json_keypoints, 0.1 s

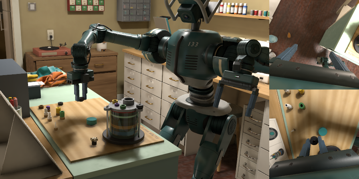R 528 -226 142, -1 -1 -100, -100 3 1, 26. L 359 407 220, 34 0 -94, 0 -100 0, 110. Base. Camera 1332 928 575, -67 -69 -27, -72 70 2
{"right": {"points": [528.6, -224.5, 261.6, 550.9, -226.6, 141.4, 504.7, -225.2, 141.7]}, "left": {"points": [318.0, 407.1, 333.1, 359.1, 341.9, 220.4, 359.7, 471.9, 220.4]}, "base": [0.0, 0.0, 0.000]}

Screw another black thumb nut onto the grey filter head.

{"right": {"points": [532.8, -173.8, 274.6, 549.8, -168.9, 154.4, 514.5, -181.1, 154.7]}, "left": {"points": [318.1, 407.0, 332.6, 359.1, 341.8, 220.0, 359.7, 471.8, 219.9]}}
